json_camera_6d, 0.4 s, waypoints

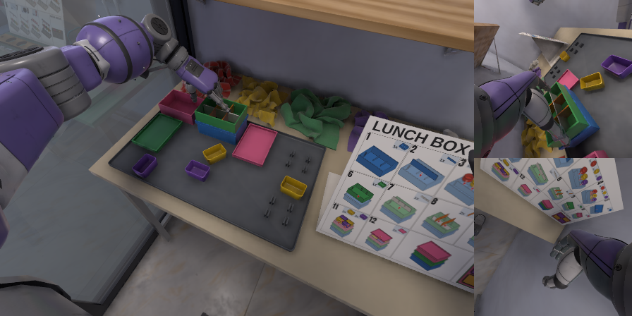R 327 175 227, -9 100 -4, 68 9 73, 46, tips 15 16 124, 21 78 125, 4 78 125, -12 79 122. L -78 -159 663, 19 42 89, -88 -34 35, 72, tips 15 13 123, 16 -106 124, 7 -43 75, -10 -40 66. Base. Head 24 54. Camera 568, 0 -59 -81
{"right": {"position": [0.327, 0.175, 0.227], "rotation": [-0.727, -0.039, 0.686, 0.681, 0.088, 0.727], "gripper": 0.046, "thumb": [0.015, 0.016, 0.124], "index": [0.021, 0.078, 0.125], "middle": [0.004, 0.078, 0.125], "ring": [-0.012, 0.079, 0.122]}, "left": {"position": [-0.078, -0.159, 0.663], "rotation": [-0.444, 0.844, -0.301, -0.875, -0.336, 0.348], "gripper": 0.072, "thumb": [0.015, 0.013, 0.123], "index": [0.016, -0.106, 0.124], "middle": [0.007, -0.043, 0.075], "ring": [-0.010, -0.040, 0.066]}, "base": [0.000, 0.000, 0.000], "head": [0.419, 0.943]}

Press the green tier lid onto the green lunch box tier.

{"right": {"position": [0.327, 0.175, 0.227], "rotation": [-0.727, -0.039, 0.686, 0.681, 0.088, 0.727], "gripper": 0.046, "thumb": [0.015, 0.017, 0.124], "index": [0.021, 0.078, 0.125], "middle": [0.004, 0.078, 0.125], "ring": [-0.012, 0.079, 0.122]}, "left": {"position": [-0.084, -0.167, 0.652], "rotation": [-0.337, 0.878, -0.340, -0.928, -0.249, 0.278], "gripper": 0.072, "thumb": [0.015, 0.013, 0.123], "index": [0.016, -0.106, 0.123], "middle": [0.007, -0.043, 0.075], "ring": [-0.010, -0.040, 0.066]}, "base": [0.000, 0.000, 0.000], "head": [0.419, 0.942]}
